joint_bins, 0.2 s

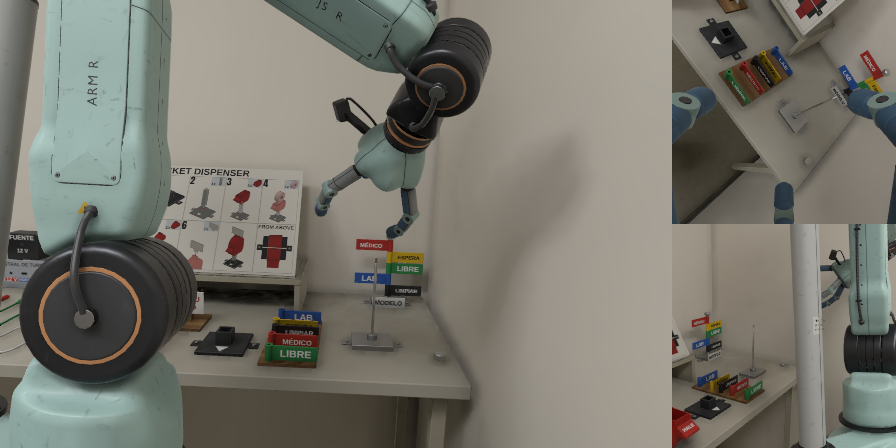R joints 51 -13 127 56 86 -44, 299 -62 341, 45 63 -63, 86 -49 12, 109, tips 0 -65 147, 53 31 147, -53 31 147. Torso joints 221. Base. Camera -239 -379 407, 82 55 -16, 56 -83 4

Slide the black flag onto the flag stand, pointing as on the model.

124 127 128 127 125 130 162 128 132 128 123 125 128 133 125 128 128 128 128 128
